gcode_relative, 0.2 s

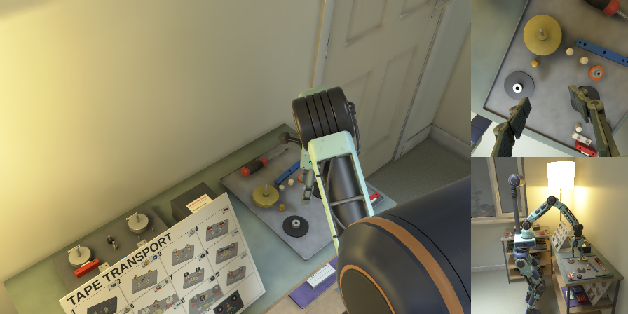R 466 -324 96, 0 0 -100, 67 -74 0, 75. Base. Camera -60 388 1056, 55 -46 -70, -65 -76 0

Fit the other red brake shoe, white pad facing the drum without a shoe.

G91 G1 X-21.9 Y-32.9 Z-5.6 A-0.2 B0.0 C-8.0 S75.1
